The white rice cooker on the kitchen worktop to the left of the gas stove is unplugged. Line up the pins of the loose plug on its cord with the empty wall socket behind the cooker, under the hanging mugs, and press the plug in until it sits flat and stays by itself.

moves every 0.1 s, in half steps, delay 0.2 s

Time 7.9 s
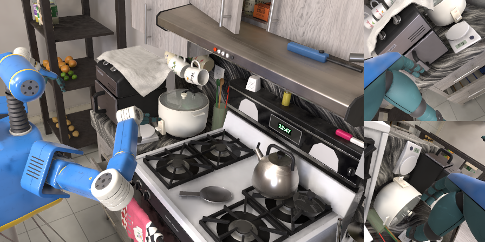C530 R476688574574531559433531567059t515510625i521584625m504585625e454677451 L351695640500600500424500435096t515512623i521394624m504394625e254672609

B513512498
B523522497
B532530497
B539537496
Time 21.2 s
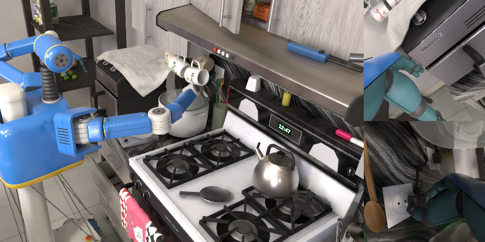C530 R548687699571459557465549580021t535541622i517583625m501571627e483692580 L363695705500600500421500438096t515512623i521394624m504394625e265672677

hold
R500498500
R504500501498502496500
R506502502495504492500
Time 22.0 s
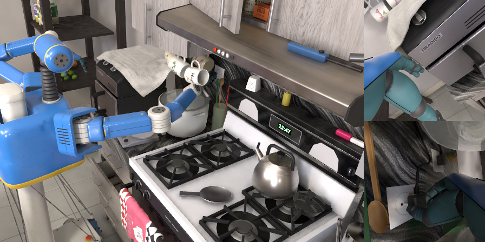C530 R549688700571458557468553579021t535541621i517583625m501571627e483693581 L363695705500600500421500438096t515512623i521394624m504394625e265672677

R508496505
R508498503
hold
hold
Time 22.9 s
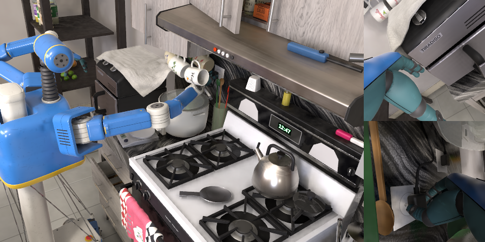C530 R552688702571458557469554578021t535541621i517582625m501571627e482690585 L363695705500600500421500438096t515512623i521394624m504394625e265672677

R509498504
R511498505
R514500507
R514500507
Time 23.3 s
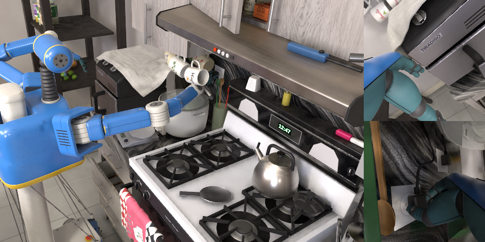C530 R553688702571458557469554578021t535541621i517582625m501571627e481688587 L363695704500600500421500438096t515512623i521394624m504394625e265672677

R513500506i503486499m503485495
R516502505
R519502508
R521502509
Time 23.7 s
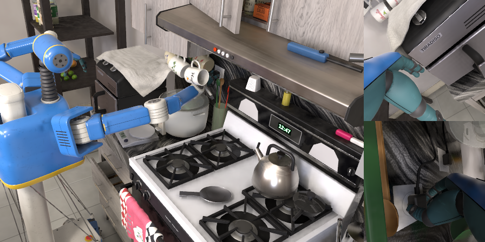C530 R554688703571458557469554578021t535541621i517582625m501571627e480687590 L362695704500600500421500438096t515512623i521394624m504394625e265672677

R522504510
R522504510
R522504510t485524489m503483493
R526504512
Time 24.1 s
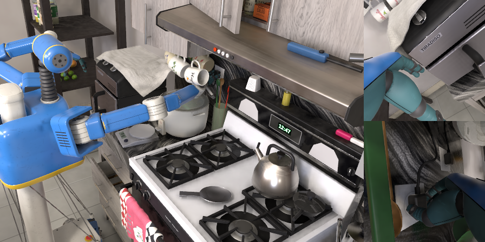C530 R555688704570458557469554578021t535541621i518582625m502572627e478686594 L362695704500600500421500438096t515512623i521394624m504394625e265672677

hold
hold
hold
R514502504
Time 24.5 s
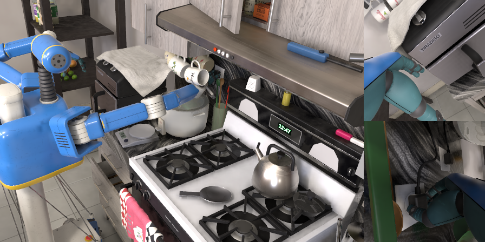C530 R555688704570458557469554578021t534540621i518582625m502571627e477686596 L362694703500600500421500438096t515512623i521394624m504394625e265672677

R503500499
R501498498
hold
hold
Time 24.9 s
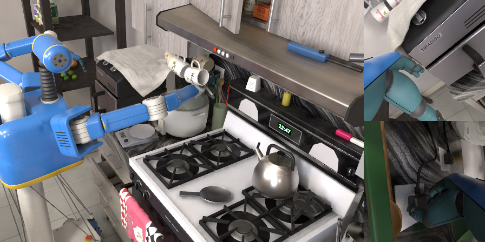C530 R555688704571458557469554578022t534540621i518582625m502572627e478686593 L363695704500600500421500438096t515512623i521394624m504394625e265672677

hold
hold
Rt498488501i499511500m499512500
Rt498483501i499516498
Rt498482501i498517498m500512500
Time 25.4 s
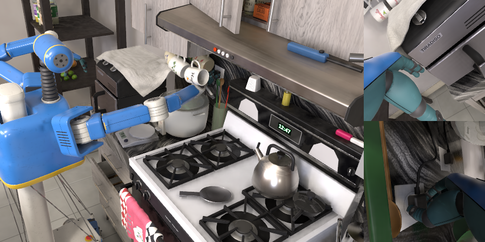C530 R555688704571458557469554579023t534540621i518583626m502573627e479686591 L363695704500600500421500438096t515512623i521394624m504394625e265672677

Rt498485501i500511498m500511499
Rt496494502i502499501m502504499
Rt497501501i505491502m501500499
Rt497502502i503492502m501497500
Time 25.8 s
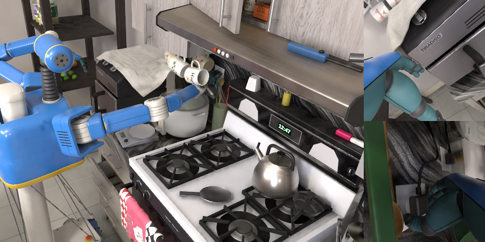C530 R555688704571458556470554579057t531521623i517599624m502587626e479686592 L363695705500600500421500438096t515512623i521394624m504394625e265672677

Ri504489501
Ri503491501
Ri502491500
Ri501497500
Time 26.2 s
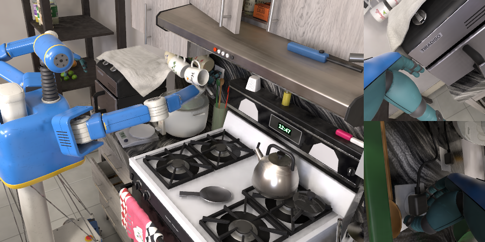C530 R555688704571458557469554578048t528523625i521588626m503584626e479686592 L363695705500600500421500438096t515512623i521394624m504394625e265672676

Ri499503499
Ri497509499
R495498492500500500500i495514498
R483500486i494513498
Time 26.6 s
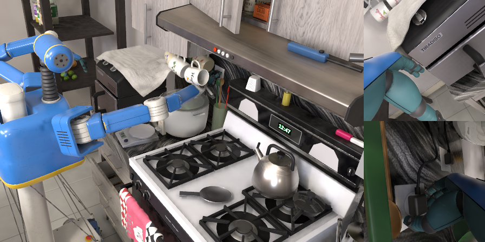C530 R555688704571458557470554578048t528523625i521588625m503584626e479686592 L363695705500600500421500438096t515512623i521394624m504394625e265672677

R469502475t499499499i498505499
R458500465503500499500t499498499i502496501m501500499
R451498458506500499500t498498500i504493502
R451492454512502500500t499498500i504494501
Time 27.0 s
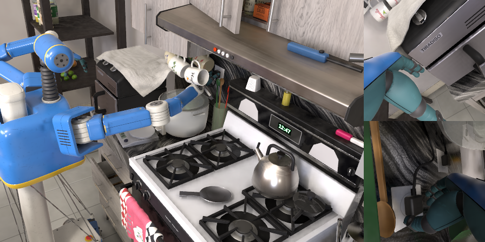C530 R550689701571458557469554578054t527522624i517598624m503584626e482692583 L363695705500600500421500438096t515512623i521394624m504394625e265672677

R453488448516504501500
R451482444518504505500
R440480442519500510500e490580453
R431476441515492517500e494546443
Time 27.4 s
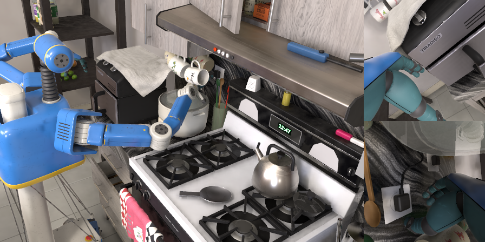C530 R541688692573455552470547583053t527520624i521592625m504584625e483715573 L363695705500600500421500438096t515512623i521394624m504394625e265672677

R427480443511484524500e500508431
R430484447504478527500e503480423
R432492446500474529500e504452414
R433502442494474527500e499440406
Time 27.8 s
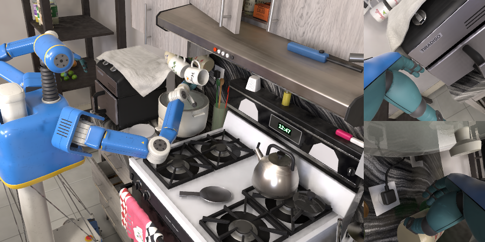C530 R530685682574460553460537584053t527520624i521592625m504584625e482721564 L363695705500600500421500438096t515512623i521394624m504394625e265672677

R437510435489480521500e493432405
R438514431485486516500
R439514429482492510500
R440514432481498507500
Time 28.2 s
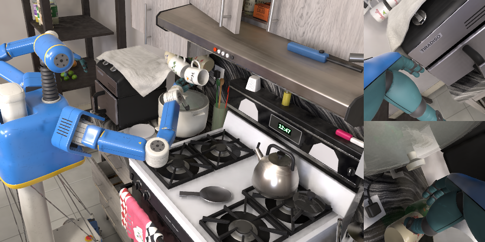C530 R517687672571474565443533575053t527520624i521592625m504584625e482712547 L363695704500600500421500438096t515512623i521394624m504394625e265672677

R444510439481504504500e477464440
R452506449484506502500
R460500462487506501500
R471502474490506501500
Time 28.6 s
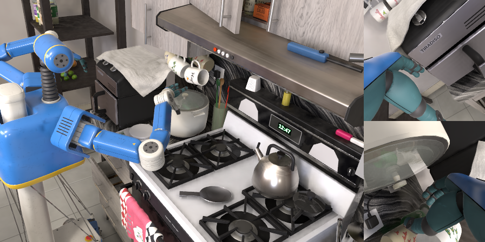C530 R505690658572486568441540570053t527520624i521592625m504584625e477702530 L363695704500600500421500438096t515512623i521394624m504394625e265672677

R485498486
R496498495
hold
hold
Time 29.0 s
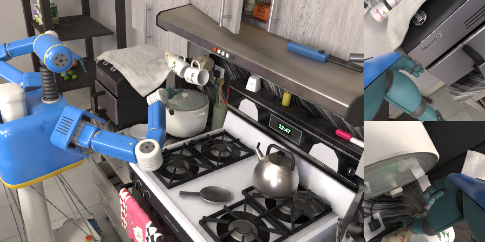C530 R502691655574490567443543570053t527520624i521592625m504584625e475701527 L363695704500600500421500438096t515512623i521394624m504394625e265672677

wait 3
R497496501
hold
hold
R498498499
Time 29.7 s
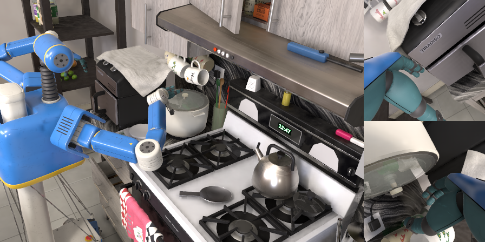C530 R502691655574489567443543570053t527520624i521592625m504584625e476701527 L363695704500600500421500438096t515512623i521394624m504394625e265672677

hold
hold
hold
hold
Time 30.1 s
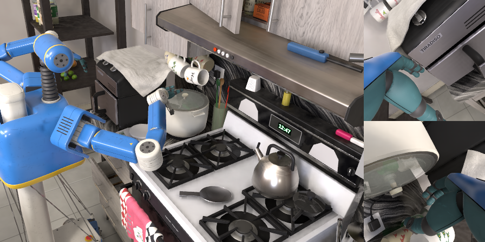C530 R502691655574489567443543570053t527520624i521592625m504584625e476701528 L363695704500600500421500438096t515512623i521394624m504394625e265672677

hold
hold
hold
hold
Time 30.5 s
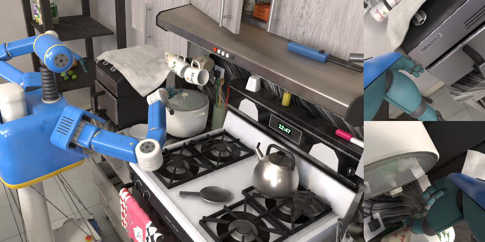C530 R502691655574489567443543570053t527520624i521592625m504584625e476701528 L363695704500600500421500438096t515512623i521394624m504394625e265672677

done
